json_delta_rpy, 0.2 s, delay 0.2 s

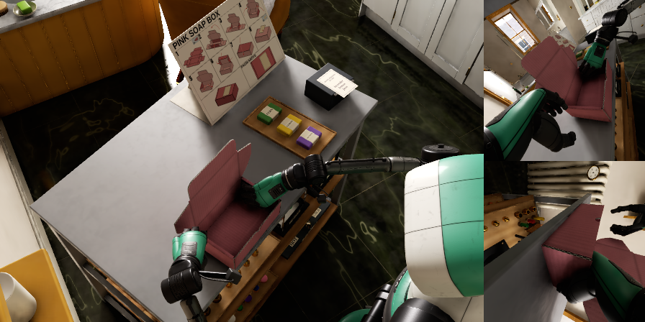R 599 -111 767, 80 -8 -60, 2 99 -12, 3, tips 15 35 124, 24 54 125, 3 53 124, -13 52 121, -27 52 109. L 552 151 859, 10 -19 -98, -61 76 -21, 46, tips 15 -16 124, 21 -78 125, 4 -78 126, -12 -78 122, -27 -80 109. Base. Camera 172 475 1904, 36 -47 -81, -80 -60 -1

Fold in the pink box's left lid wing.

{"right": {"grip": 0.00}, "left": {"position": {"x": 8.4, "y": 10.2, "z": 4.6}, "rotation": {"roll": -6.9, "pitch": 10.9, "yaw": 6.7}}}
